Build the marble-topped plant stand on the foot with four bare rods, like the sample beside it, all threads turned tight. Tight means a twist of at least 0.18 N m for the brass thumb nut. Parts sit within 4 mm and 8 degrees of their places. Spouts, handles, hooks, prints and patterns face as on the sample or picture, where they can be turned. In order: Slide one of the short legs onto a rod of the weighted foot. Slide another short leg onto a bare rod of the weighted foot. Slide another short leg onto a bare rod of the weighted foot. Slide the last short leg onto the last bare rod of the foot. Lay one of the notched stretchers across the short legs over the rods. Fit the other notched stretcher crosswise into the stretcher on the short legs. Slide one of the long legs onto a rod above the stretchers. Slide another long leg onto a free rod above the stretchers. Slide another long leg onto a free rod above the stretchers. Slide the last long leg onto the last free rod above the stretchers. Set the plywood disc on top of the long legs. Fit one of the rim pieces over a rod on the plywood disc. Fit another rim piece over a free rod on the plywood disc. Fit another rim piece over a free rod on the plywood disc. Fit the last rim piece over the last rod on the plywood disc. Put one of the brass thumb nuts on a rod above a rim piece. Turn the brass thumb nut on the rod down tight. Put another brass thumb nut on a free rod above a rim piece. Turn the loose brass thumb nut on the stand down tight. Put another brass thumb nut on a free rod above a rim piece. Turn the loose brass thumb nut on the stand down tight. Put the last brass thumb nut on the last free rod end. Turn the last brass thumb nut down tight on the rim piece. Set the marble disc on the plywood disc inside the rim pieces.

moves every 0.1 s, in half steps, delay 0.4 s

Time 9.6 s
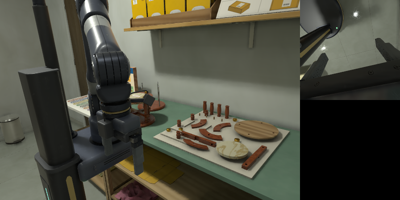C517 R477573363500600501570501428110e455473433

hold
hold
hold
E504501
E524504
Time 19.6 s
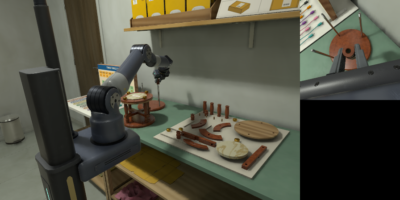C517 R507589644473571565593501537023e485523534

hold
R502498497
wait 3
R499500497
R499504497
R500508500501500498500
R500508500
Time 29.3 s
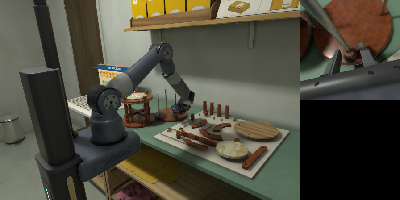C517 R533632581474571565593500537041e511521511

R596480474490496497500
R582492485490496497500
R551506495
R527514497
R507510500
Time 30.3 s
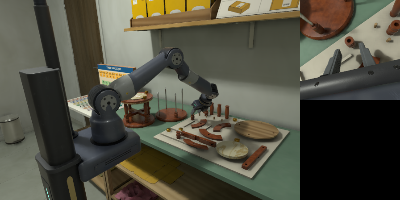C517 R562627568473576558591501541041e521528501

R497498501
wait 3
R496508507
R492518514
R489528519
R490530522
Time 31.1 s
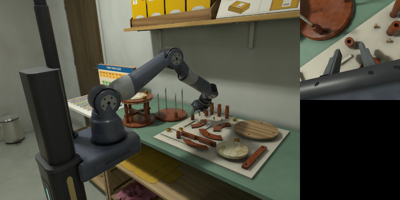C517 R562626569473576559591501541041e521528502

R490528522
R490522517
R492516514
R494514510
R497508505
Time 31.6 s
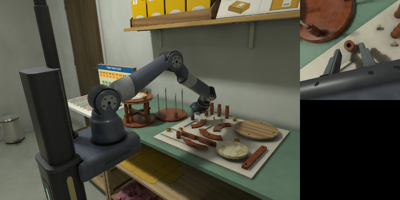C517 R559634574473576558591501541041e521533505

hold
hold
R498498499498500499460
hold
hold
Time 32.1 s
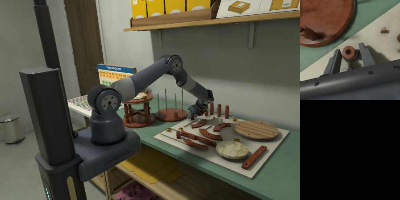C517 R558637577473576559591501541041e521536507

hold
R499498497
hold
hold
hold
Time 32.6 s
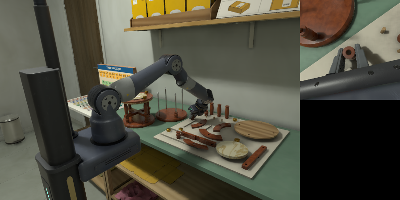C517 R558637577473577558591501541023e520536507

R498484499
R499466502
R497438510
R492416518
R485398538
R481394553
R477396568502500501500
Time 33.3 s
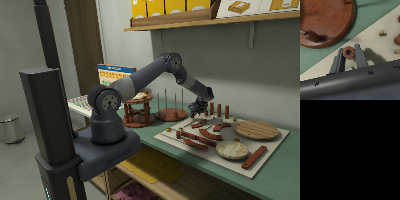C517 R558630577473577558591501541023e519531507

R476402574
R474408580
R472418583501502498500
R475438576
R477458563
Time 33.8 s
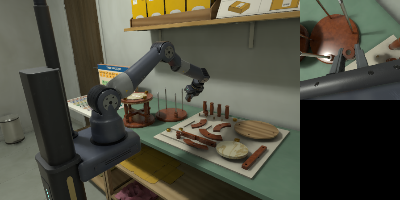C517 R553601595473577558591501541023e510519511

R486484540
R492502521
hold
R498500499
hold
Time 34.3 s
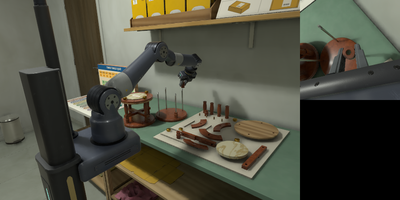C517 R547589611474577558592500540023e505522518

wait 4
R500500496
hold
hold
hold
R499498497502502501500
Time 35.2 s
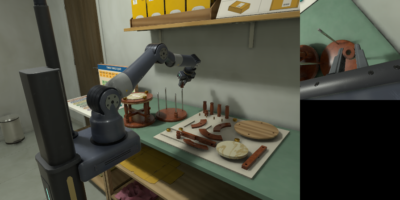C517 R547590612474577559592500540023e505523519

R499502497
R499506497501500503500
R499508497
R499510497
R499510497
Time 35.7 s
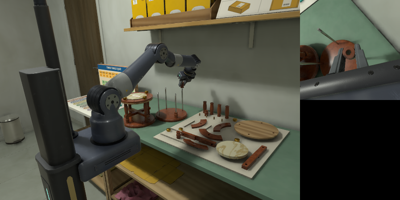C517 R547591612474576559592500539023e505522519

R499510497
R499510497
R499510497
R498510499
R499508497
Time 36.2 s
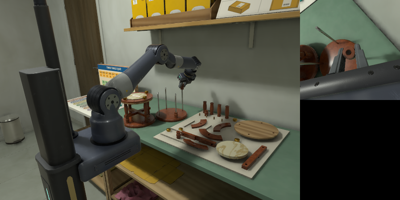C517 R547594612473576559592501539023e506524519

R499504497
hold
hold
hold
R499514497
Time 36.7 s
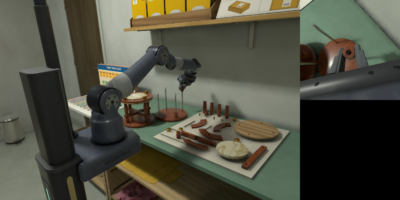C517 R547596612474576559592501539023e506525519

R499534497
R499556497
R499572497
R499582497
R501586498
R499584497
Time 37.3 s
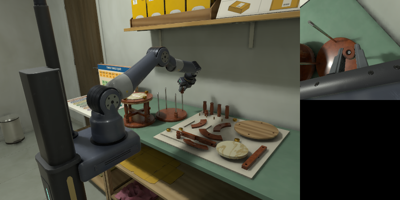C517 R547603612473576559592501539023e507529520

R499578497
R499562497
R499542497
R499518497
hold
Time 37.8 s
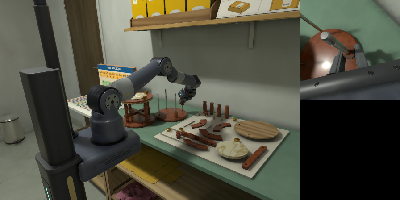C517 R547626611473576559592502540023e510542523

hold
hold
hold
hold
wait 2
R501496494
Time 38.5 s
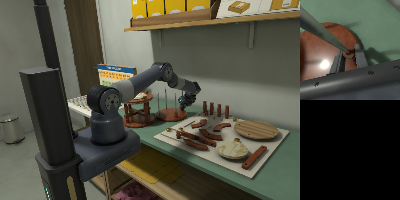C517 R547632611474576559592501539023e510547524

R503496488
R504498481
R502498476
R504498472
R505498468
R504498472
R502498476
R502498480
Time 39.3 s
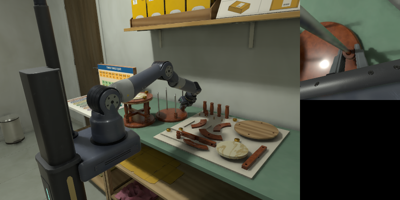C517 R548632608474576559592501539023e511543522

R502498485
R501498491
hold
hold
R499504497
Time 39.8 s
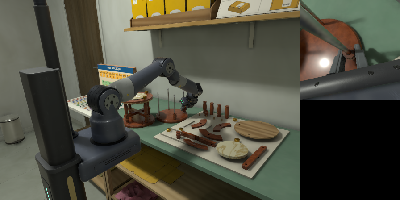C517 R549632602474576559592501539023e512540520

R500508500
R500508500
R500504500500500500518
hold
hold
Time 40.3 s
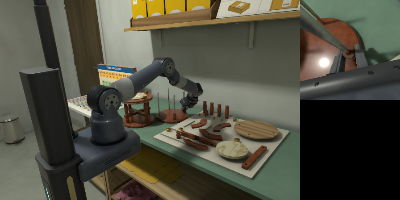C517 R549633602473576559592501539023e513541520

hold
hold
hold
hold
hold
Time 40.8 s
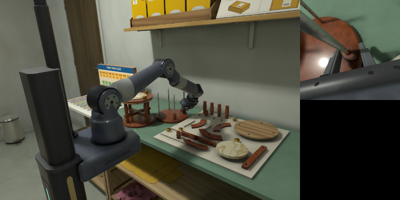C517 R549634602473576559592501539041e513542520

hold
R498500499
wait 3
R504484486
R514470471500504500500
R541454452498524499500
R569448441496548500500
R590456441496570500500
R599474449494584499500
